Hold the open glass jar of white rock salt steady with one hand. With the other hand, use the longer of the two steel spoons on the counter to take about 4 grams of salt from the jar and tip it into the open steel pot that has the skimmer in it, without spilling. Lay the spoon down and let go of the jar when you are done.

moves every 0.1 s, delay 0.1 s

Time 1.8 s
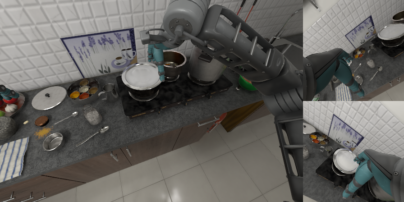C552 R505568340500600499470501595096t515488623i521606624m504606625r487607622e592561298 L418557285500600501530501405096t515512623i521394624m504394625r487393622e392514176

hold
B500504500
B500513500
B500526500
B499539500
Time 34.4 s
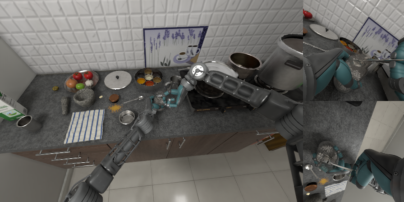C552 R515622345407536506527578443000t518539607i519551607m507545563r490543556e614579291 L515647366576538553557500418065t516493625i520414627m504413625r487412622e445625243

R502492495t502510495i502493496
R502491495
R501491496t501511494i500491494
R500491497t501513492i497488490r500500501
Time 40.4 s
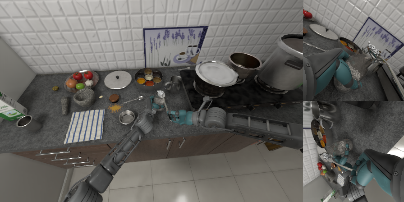C552 R520629331402499518505594534000t518539606i519552608m507546562r490543555e638580267 L515647366576538552557500418065t516493625i520413627m504413625r487412622e445625243

Rt501509495i502490493r500500501
Rt501509496i502491494
Rt502510494i502489492m500500501
Rt501508496i501491494
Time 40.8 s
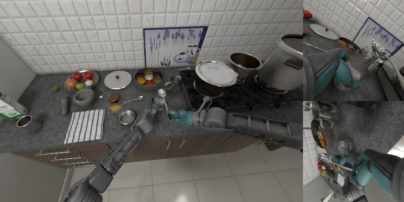C552 R520629331402499518505594534000t518539606i520552608m507546562r490543555e638580267 L515647366576538552557500418065t516493625i520413627m504413625r487412622e445625243

Rt501510495i502489493
Ri502490493
Ri501489492
Rt501508496i501491494
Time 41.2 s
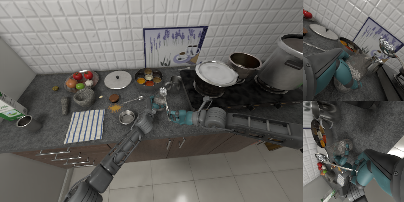C552 R520629331402499518505594534000t518539607i520552608m507546563r490543556e638580267 L515647366576538552557500418065t516493625i520413627m504413625r487412622e445625243

Rt502510494i503489492
Rt501510495i502490493
hold
hold
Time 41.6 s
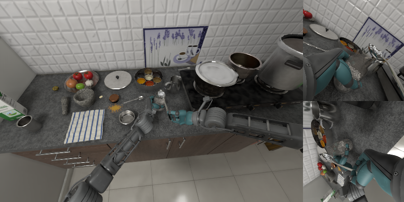C552 R520629331402499518505594534000t518539606i519552608m507546563r490543556e638580267 L515647366576538552557500418065t516493625i520413627m504413625r487412622e445625243

Rt501508496i501491494
Rt501509495i501490493
Rt502511494i502488492
hold
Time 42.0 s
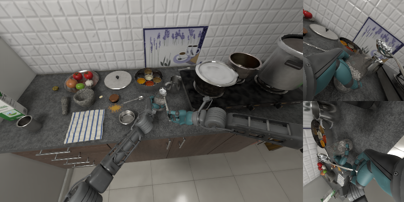C552 R520629331402499518505594534000t518539607i521552608m507546563r490543556e638580267 L515647366576538552557500418065t516493625i520413627m504413625r487412622e445625243

Rt502508496i501491494
Rt501510494i502489492
Rt501510495i502490493r500500499
Rt501509496i502491494
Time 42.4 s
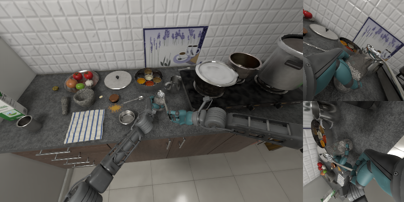C552 R520629331402499518505594534000t519539607i519552608m507546563r490543556e638580267 L515647366576538552557500418065t516493625i520413627m504413625r487412622e445625243

Rt501509495i502491493
hold
Rt501511494i502489492r500500501
Rt502512494i503488492
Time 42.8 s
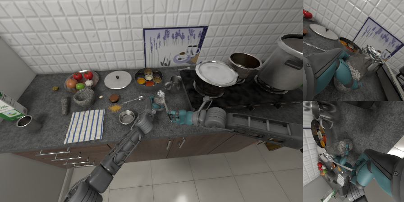C552 R520629331402499518505594534000t519539607i519552608m507546563r490543555e638580267 L515647366576538552557500418065t516493625i520413627m504413625r487412622e445625243

Rt501509496i502491494
Rt501510495i502490493
Rt501509496i502491494
Rt501508496
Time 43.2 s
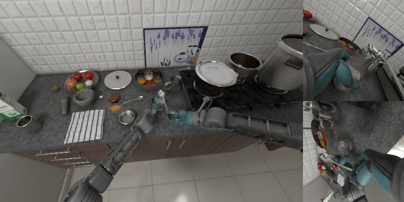C552 R520629331402499518505594534000t519539607i519552608m507546563r490543556e638580267 L515647366576538552557500418065t516493625i520413627m504413625r487412622e445625243

Rt501510495i502490493
Rt501509495
Rt501511494i502489492
Rt501512493i502488491
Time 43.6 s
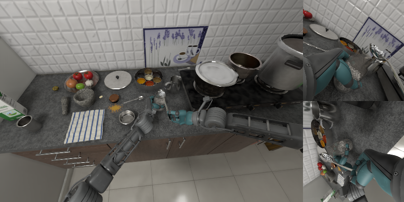C552 R520629331402499518505594534000t519539607i520552608m507546563r490543556e638580267 L515647366576538552557500418065t516493625i520413627m504413625r487412622e445625243

Rt501511494i502489492
Rt501508496i501491494m500500499r500500499
Rt501510495i502490493
Rt502512493i503488491
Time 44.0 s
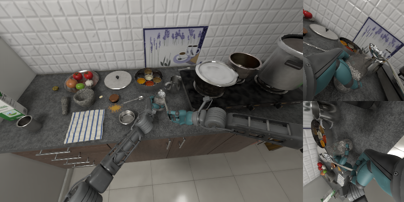C552 R520629331402499518505594534000t518539607i519552608m507546563r490543556e638580267 L515647366576538552557500418065t516493625i520413627m504413625r487412622e445625243

Rt501509495i501490493
Rt501510495i502490493
Rt501511494i502489492
Rt501509495i502490493
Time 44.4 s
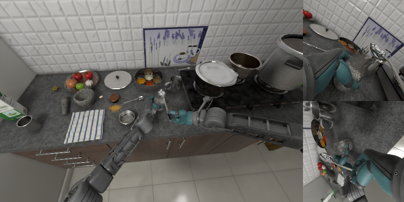C552 R520629331402499518505594534000t519539607i520552608m507546562r490543555e638580267 L515647366576538552557500418065t516493625i520413627m504413625r487412622e445625243

hold
Rt501508496i502491494m500500501
Rt501510495i502490493r500500501
Rt501509496i502491494
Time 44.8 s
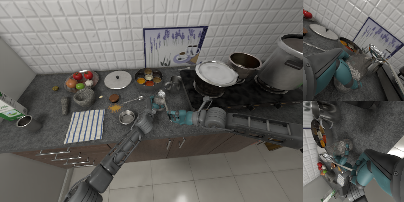C552 R520629331402499518505594534000t519539607i519552608m507546562r490543555e638580267 L515647366576538552557500418065t516493625i520413627m504413625r487412622e445625243

Rt501510495i502490493
hold
Rt501509495
Rt501510495
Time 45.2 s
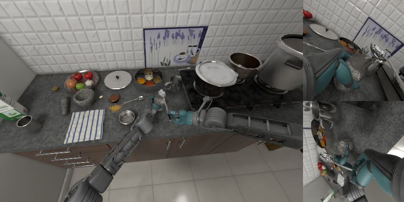C552 R520629331402499518505594534000t519539607i520552608m507546563r490543556e638580267 L515647366576538552557500418065t516493625i520413627m504413625r487412622e445625243

hold
Rt501512493i502488491
Rt502514492i503486490
Rt502516490i503485488
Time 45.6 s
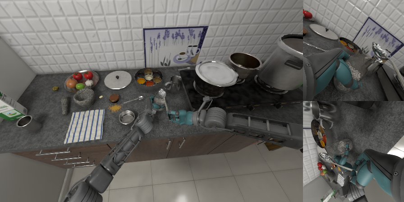C552 R520629331402499518505594534000t519539607i520552608m507546563r490543556e638580267 L515647366576538552557500418065t516493625i520413627m504413625r487412622e445625243

Rt503518489i504483487
Rt502518488i504483486
Rt502516490i504484488
hold
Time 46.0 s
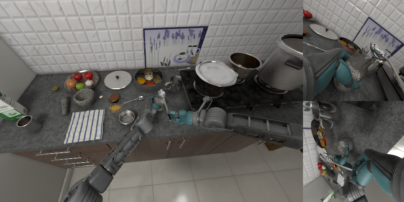C552 R520629331402499518505594534000t518540607i519552607m507546563r490543556e638580267 L515647366576538552557500418065t516493625i520413627m504413625r487412622e445625243

Rt502514492i503486490r500500499
Rt502514491
Rt502514492
Rt502515491i503485489
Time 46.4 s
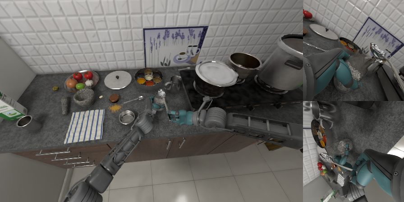C552 R520629331402499518505594534000t518540607i519552608m507546563r490543555e638580267 L515647366576538552557500418065t516493625i520413627m504413625r487412622e445625243

Rt502516490i503484488
Rt503518489i504483487r500500501
R500499500499500500500t503519488i504482486
R500497500498500500500t503517489i504483487
